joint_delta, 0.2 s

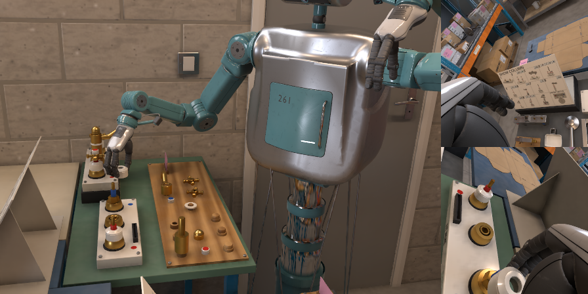R joints 1 32 22 107 45 -79 -18, 414 -436 135, -1 0 -100, 98 17 -1, 36, tips 15 20 124, 21 71 125, 4 71 125. L joints 101 65 -49 116 86 -108 46, 401 318 530, 0 0 -100, -100 0 0, 96, tips 15 12 123, 21 -106 124, 4 -106 125. Torso joints 405. Base. Camera 1289 598 696, -75 -56 -34, -61 79 3

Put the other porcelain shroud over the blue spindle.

R574504450452479499513485t501520495i500487497m500493498 L500501501501501500501500 B500500500
